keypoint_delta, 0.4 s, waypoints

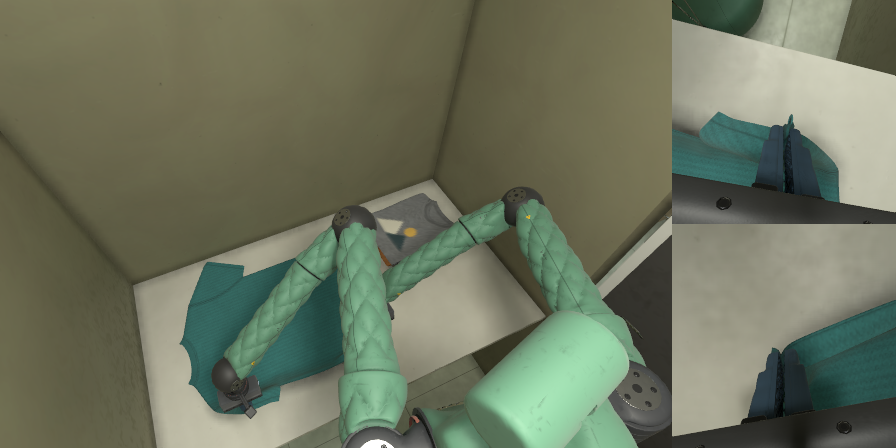R 113 1338 561, 7 98 -16, -92 0 -40, 4. L -287 1265 300, 7 98 -16, -91 0 -40, 4. Base. Camera 1404, -2 79 61, 100 2 0

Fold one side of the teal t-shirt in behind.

R484487538504495480512495484 L467466574512497484504497480 B500500500
